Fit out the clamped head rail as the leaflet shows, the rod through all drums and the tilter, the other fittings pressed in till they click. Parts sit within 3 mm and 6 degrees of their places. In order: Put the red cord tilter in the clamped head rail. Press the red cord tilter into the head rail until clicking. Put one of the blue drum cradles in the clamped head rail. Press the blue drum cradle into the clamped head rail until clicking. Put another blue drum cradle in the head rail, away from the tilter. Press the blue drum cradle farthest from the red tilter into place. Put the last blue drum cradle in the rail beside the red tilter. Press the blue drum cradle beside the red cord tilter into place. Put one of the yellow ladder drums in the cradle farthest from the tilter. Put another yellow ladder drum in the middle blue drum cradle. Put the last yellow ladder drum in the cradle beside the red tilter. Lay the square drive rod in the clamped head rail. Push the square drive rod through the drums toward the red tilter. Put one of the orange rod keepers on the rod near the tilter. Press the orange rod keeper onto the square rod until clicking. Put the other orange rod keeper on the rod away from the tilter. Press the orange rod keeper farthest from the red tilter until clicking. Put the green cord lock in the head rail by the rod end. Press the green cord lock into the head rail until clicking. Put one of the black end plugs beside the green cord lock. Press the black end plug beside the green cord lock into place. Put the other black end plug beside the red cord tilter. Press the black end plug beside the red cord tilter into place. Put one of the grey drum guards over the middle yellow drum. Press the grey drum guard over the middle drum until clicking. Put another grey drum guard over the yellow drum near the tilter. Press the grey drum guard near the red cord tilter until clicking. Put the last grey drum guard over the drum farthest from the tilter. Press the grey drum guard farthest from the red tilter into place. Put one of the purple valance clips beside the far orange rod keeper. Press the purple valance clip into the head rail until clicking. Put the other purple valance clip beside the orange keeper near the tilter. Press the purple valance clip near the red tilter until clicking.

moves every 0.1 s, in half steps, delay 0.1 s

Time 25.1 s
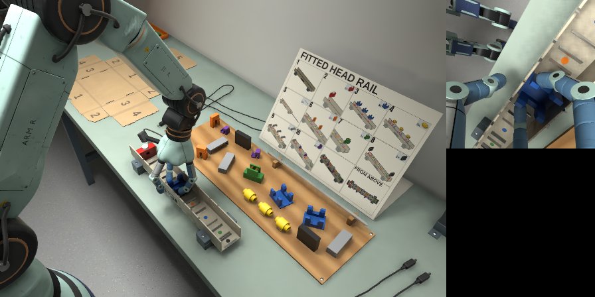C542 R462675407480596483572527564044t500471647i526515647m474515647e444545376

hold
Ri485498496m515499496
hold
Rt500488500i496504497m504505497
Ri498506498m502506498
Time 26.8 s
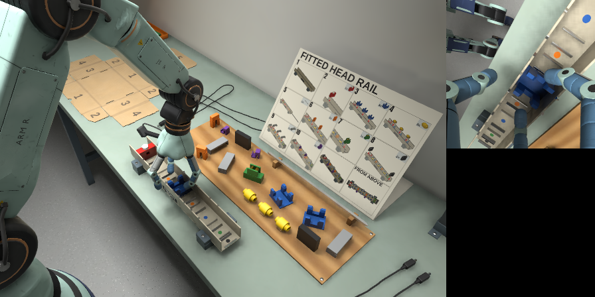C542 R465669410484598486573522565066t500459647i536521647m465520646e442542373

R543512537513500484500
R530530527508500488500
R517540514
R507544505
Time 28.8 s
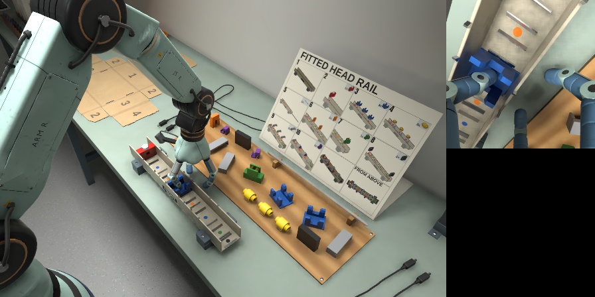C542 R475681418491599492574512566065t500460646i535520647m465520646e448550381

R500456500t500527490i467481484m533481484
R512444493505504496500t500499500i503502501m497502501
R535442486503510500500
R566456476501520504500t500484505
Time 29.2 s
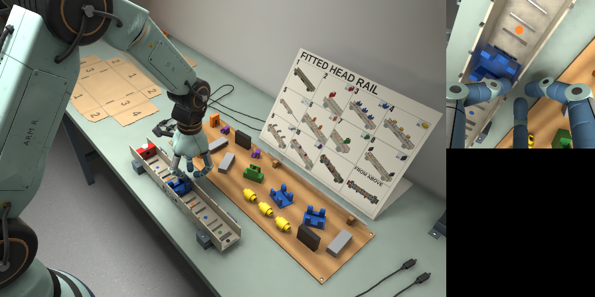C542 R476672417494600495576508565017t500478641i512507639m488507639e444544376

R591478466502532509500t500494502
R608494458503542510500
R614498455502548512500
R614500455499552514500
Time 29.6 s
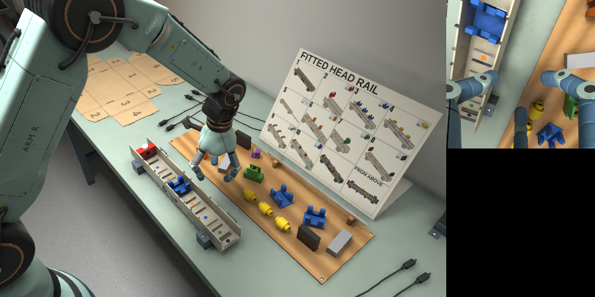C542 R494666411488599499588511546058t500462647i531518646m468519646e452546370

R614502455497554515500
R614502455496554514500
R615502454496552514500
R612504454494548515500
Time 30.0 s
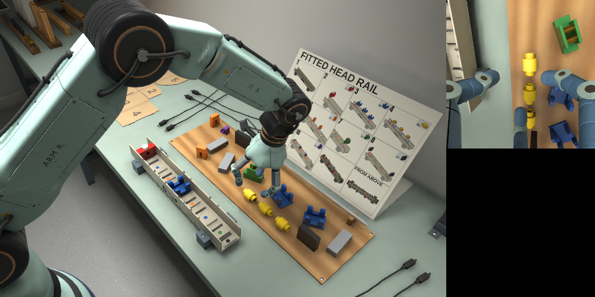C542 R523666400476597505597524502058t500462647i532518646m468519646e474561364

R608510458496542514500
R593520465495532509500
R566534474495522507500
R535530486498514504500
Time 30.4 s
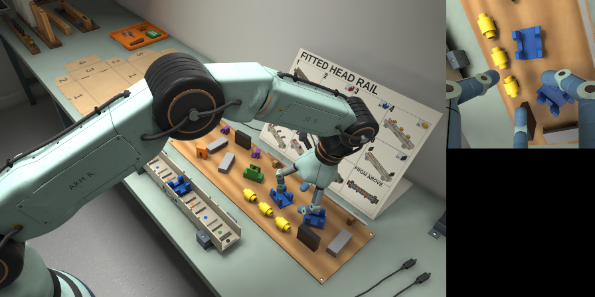C542 R542668392468594509591533476058t500462647i532519646m468519646e486577360

R515516496
hold
hold
hold
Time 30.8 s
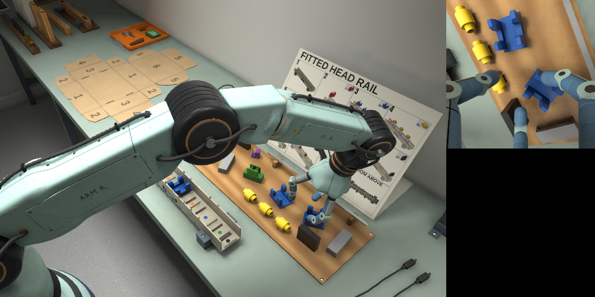C542 R547672390467594511589535470058t500462647i532519646m468519646e490585359

R498510501
R498522501500500497500
R501526502
R501524502
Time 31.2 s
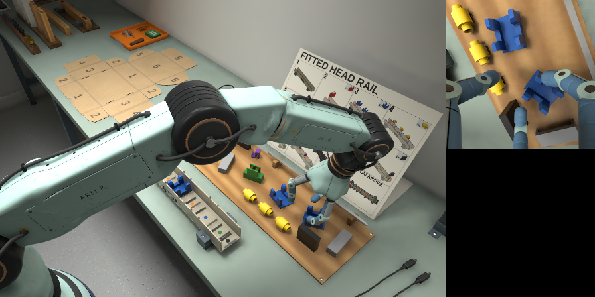C542 R547675390468594511589534470058t500462647i532519646m468519646e490585359

R500518500
R500512500
hold
R500502500
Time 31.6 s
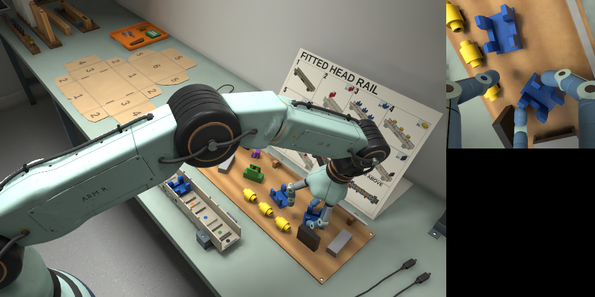C542 R547679391468594511589534470058t500462647i532519646m468519646e490587359

hold
hold
Rt500505500i496498500m504498500
hold
Rt500505500m504497500
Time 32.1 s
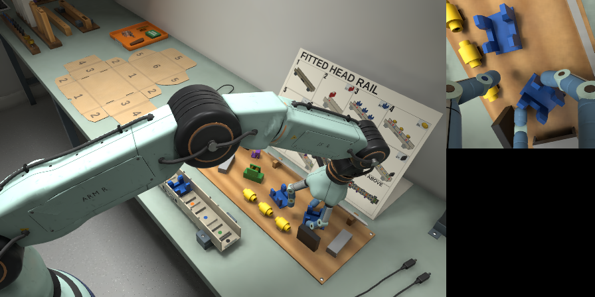C542 R547679391468594511589534470055t500465647i530518646m470518646e490587359

Rt500505500i497498500m504497500
Rt500501500i500499500m501499500
Rt500504499i495497499m505497499
Rt500507497i489494496m511494496
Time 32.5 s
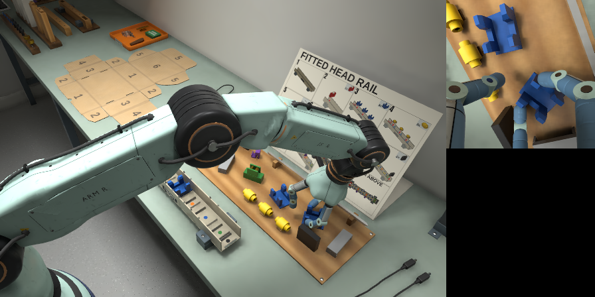C542 R547679391468594511589534470047t500470647i528516646m472515647e490587359

Rt500512496i484491494m516491494
Rm515493494
Rt500505498
R500498500t500491504i499504502m501504502
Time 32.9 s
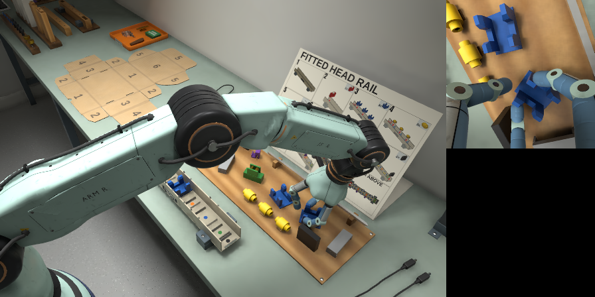C542 R547679391468594511589534470035t500481643i527510645m474510645e490587359

R500496500t500490504m500505502
R500488500i498505502m501505502
R500478500i496504500m503504500
R499470498
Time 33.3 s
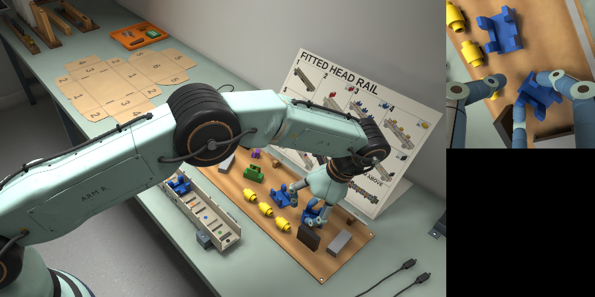C542 R547676391468594511589533470045t500471647i528515648m472515648e490586359

R499466498i496502499m504502499
R500472500i495500499m505501499
R500486500m505500499
Ri495498498m505499498
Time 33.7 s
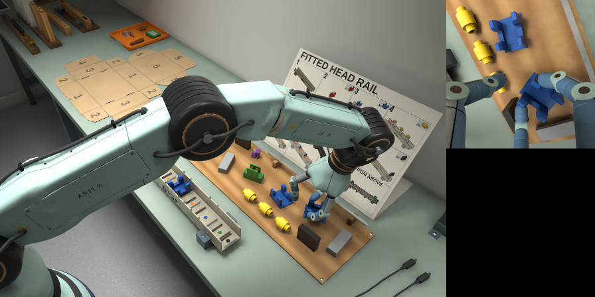C542 R547671391468594511589533470047t500471647i527517648m473517648e489583359

Ri494498498m506498498
Ri494497498
Rm506497498
Ri493498498m507497498
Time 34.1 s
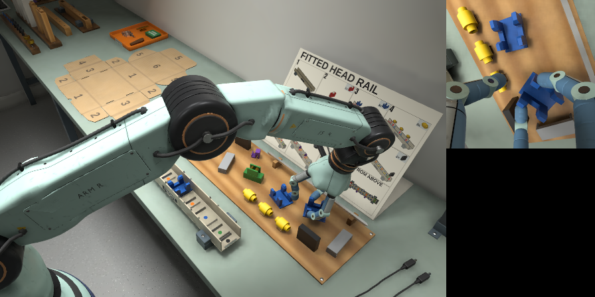C542 R547671390468594511589534470046t500471647i527516647m473516647e489583359

Ri493498498
hold
R498492501500498500500i492498498m508498498
R493470501500494500500i492498498
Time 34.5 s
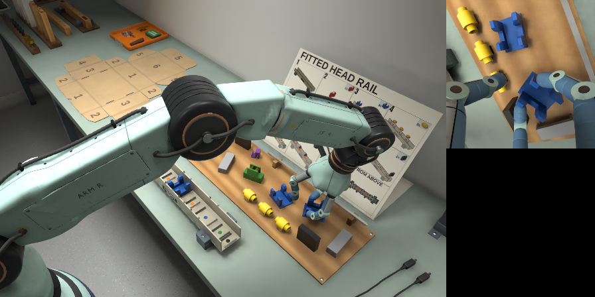C542 R547670391468594511590534471045t500471647i527515647m473515647e489582359

R482452500499486498500
R452448498499476498500i491498498m509498498
R422456497497466500500
R400470495497456500500i491498498
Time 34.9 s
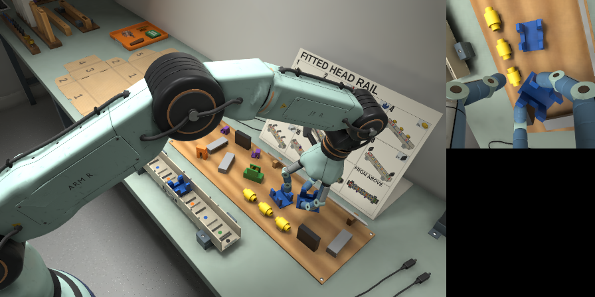C542 R540661390468595506593532483044t500471647i527515647m473515647e484573360

R390488495497450503500m510498497
R387496495495446504500i490498497
R387500495497444505500
R385500496496446508500m510498497
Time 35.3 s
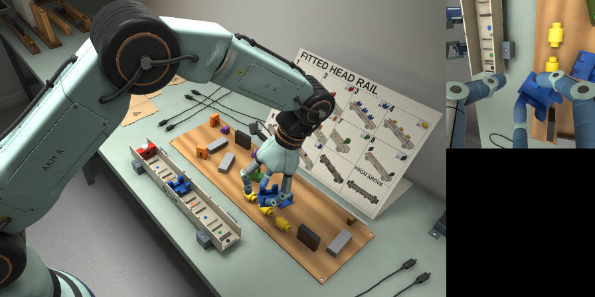C542 R512658388468594489591534523044t500471647i527515647m473515647e466552363

R384500495498448510500m511498497
R388500494498454510500i489498497
R400504495498462510500
R422510497498474510500m512498497
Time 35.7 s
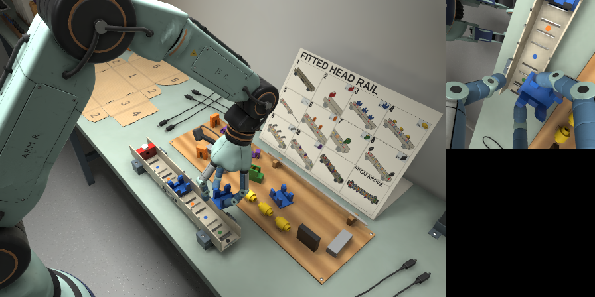C542 R488658386469592477576539552044t500471647i527514647m473515647e454543365

R443512497498484507500i488498497
R473506499
hold
Ri488498496
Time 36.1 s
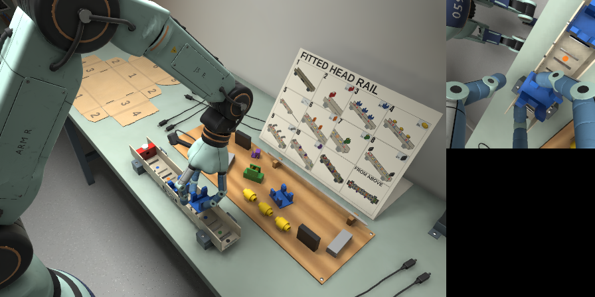C542 R481660386468591473571542557044t500471647i527514647m473515647e451542366

Ri487498496m513498496
hold
hold
R503510500i487498496
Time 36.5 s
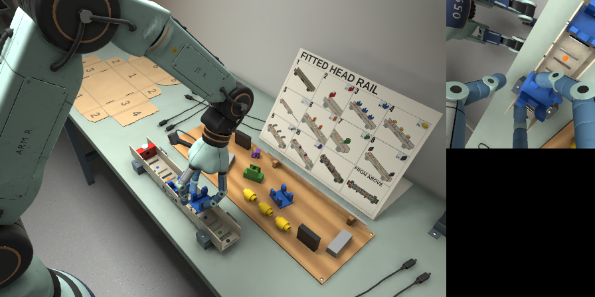C542 R481660386468591473571542557044t500471647i526514647m473515647e451542366

R504520502501498502500m514498496
R504518502
R503512503i486498496
R501510502
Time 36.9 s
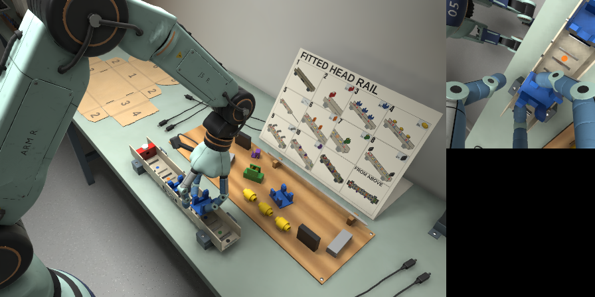C542 R482663386467591474570542558044t500471647i526514647m473515647e453544367

R501510502m515498496
R500516500502500496500m515498495
R497524500506500492500i485498495
R493534495513500487500
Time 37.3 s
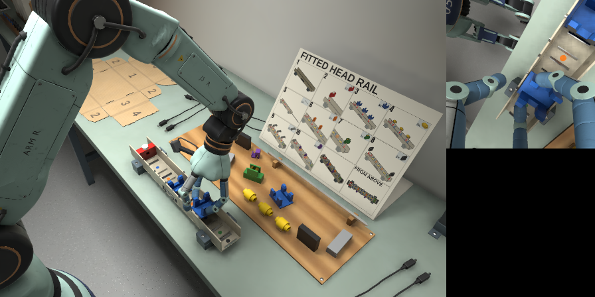C542 R482667386470592476571539558044t500471647i526514647m474514647e454545368

R492540494516500482500m515498495
R493534495513500484500m516498495
R496522498505500491500i485499495
R499512498502500496500i484499495
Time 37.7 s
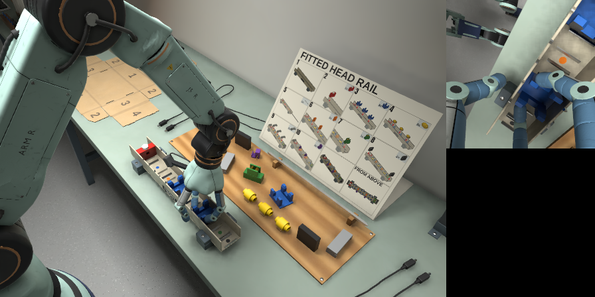C542 R481674385479596483574527561043t500471647i526514647m474514647e452543366

hold
Rm517499495
hold
Rt500494500i490502496m512502496
Rt500488500i496506497m505506497
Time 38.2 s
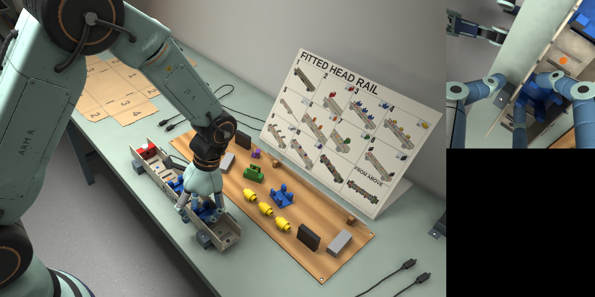C542 R481675385480597484575525561043t500471647i526514646m474514646e452543366

Ri498507498m504508497
R501502502i499507499m502508498
Ri500507500m501507499
Ri501505500m499506500
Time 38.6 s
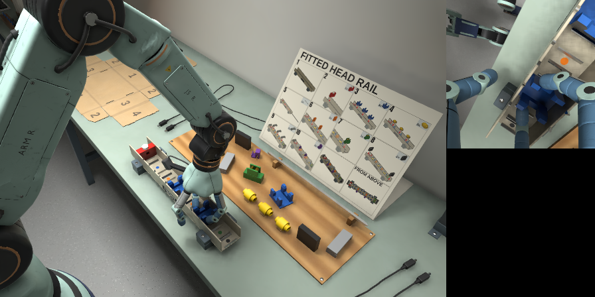C542 R480675385480597484575526561056t500459647i528520645m473520644e452543366

R501496502i502504501m499505501
R500478500i506499502m493499502
R501458502502498499500i507497502m493497502
R511456514506486495500m494496501
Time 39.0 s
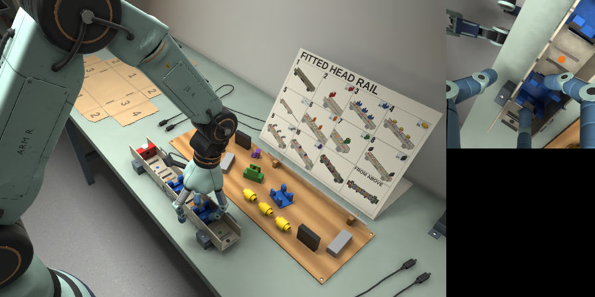C542 R481671386481597484574525562063t500459647i532522646m468523646e450541365

R525468531514472491500
R537486548517460486500m498499500
R543502555517456483500i501500500
R530528540511470488500
